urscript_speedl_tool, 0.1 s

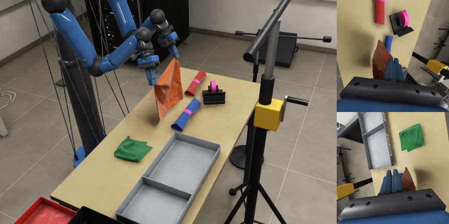R -126 872 1384, 13 86 -49, -82 38 43, 5. L -10 858 1606, 37 91 -19, 80 -42 -43, 2. Base. Camera 1165, -4 60 80, 100 6 0

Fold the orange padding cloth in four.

speedl(in_tool([-0.003, 0.028, 0.040, 0.03, -0.17, 0.03]), a=5) # right
rq_move(255) # right
speedl(in_tool([0.005, -0.021, 0.016, 0.00, 0.00, 0.00]), a=5) # left
rq_move(254) # left
set_base([0.000, 0.000, 0.00])
